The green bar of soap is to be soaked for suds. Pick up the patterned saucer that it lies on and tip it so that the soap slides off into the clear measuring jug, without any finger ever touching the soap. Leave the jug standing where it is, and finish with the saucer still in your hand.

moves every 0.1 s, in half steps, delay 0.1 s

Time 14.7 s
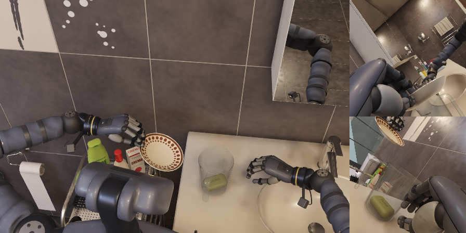C545 R558773445439576523433435536013t515533625i521560625m504561626r488561622l472563609e608730351 L467728448574567489434574508000t514460624i521446625m504447624r488448620l473449609e352705414

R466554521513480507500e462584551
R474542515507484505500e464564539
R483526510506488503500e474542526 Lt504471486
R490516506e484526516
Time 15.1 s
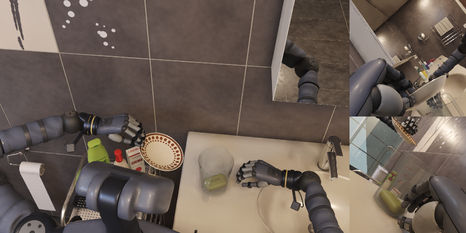C545 R552784449433571520432430521013t515533625i521560625m504561626r488561622l472563609e599750361 L467728448574567489434574508000t514460624i521446625m504447624r488448620l473449609e352705414

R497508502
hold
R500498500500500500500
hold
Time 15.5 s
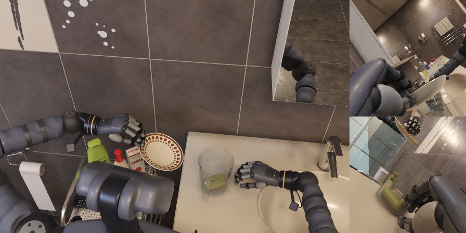C545 R551785450432571519432429519013t515533625i521560625m504561626r488561622l472563609e597754363 L467728448574567489434574508000t514460624i521446625m504447624r488448620l473449609e352705414

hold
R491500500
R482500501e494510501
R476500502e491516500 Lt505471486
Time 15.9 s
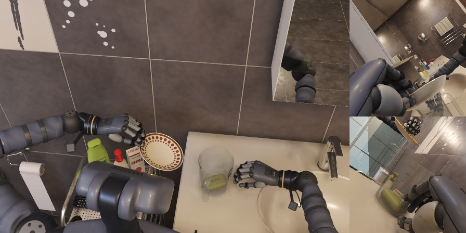C545 R550785450432571519432429519013t515533625i521560625m504561626r488561622l472563609e597754363 L467728448574567489434574508000t514460624i521446625m504447624r488448620l473449609e352705414

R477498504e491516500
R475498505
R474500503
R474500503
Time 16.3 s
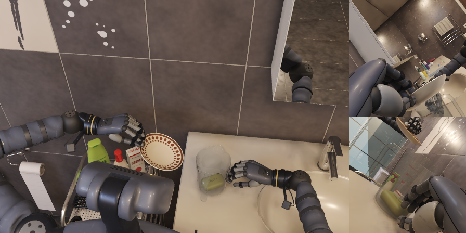C545 R545785451432571519432429519012t515533625i521561625m504560625r488561622l472563609e595757363 L467728448574567489434574508000t515460624i521446625m504447624r488449620l473449609e352705414

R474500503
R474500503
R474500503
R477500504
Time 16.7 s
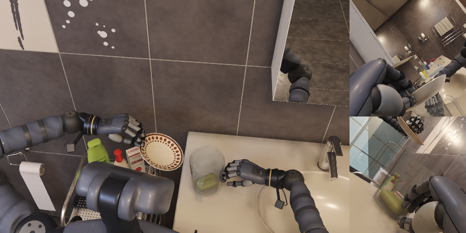C545 R539785452432571519432429519012t515533625i521560625m504560625r488561622l472563609e594758364 L467728448574567489434574508000t515460624i521446625m504447624r488449620l473449609e352705414

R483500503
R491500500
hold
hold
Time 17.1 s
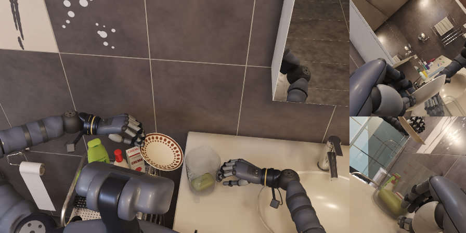C545 R536785452432571519432429519012t515533625i521561625m504560625r488561622l472563609e593759365 L467728448574567489434574508000t515460624i521446625m504447624r488449620l473449609e352705414

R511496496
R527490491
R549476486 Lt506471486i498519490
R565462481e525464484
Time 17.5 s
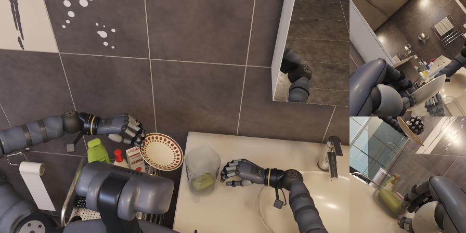C545 R540784451432571519432429519013t515533625i521561625m504561625r488561622l472563609e594758364 L467728448574567489434575508000t515460624i521446625m504447624r488449620l473449609e352705414

R567446476
R559434474
R545426474e518474476
R533426477e512484480
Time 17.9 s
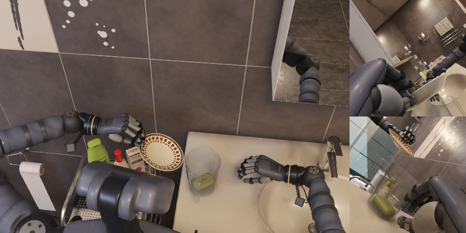C545 R554771446432571520432429519013t515533625i521560625m504561625r488561622l472563609e600750358 L467728448574567489434574508000t515460624i522446625m504447624r488449619l473449609e352705414

R519442485e507492487
R508462491e503494494
R504482495
hold
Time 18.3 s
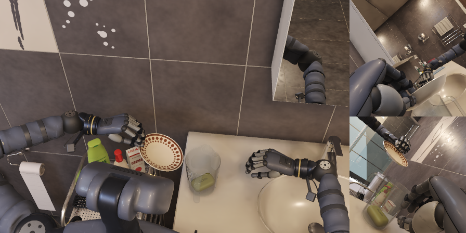C545 R558760443432571519432429519013t515533625i521561625m504561625r488561622l472563609e602747355 L467728448574567489434574508000t515460624i522446625m504447624r488449619l473449609e352705414

hold
hold
hold
hold
hold
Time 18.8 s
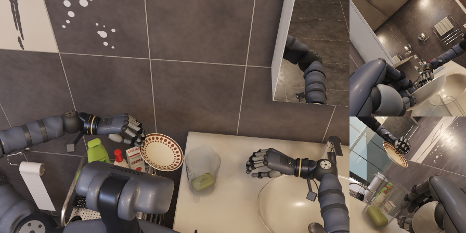C545 R558760443432571519432429519013t515533625i521560625m504561625r488561622l472563609e602747355 L467728448574567489434574508000t515460624i522446625m504447624r488449619l473449609e352705414

hold
hold
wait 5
Lt506470485
hold
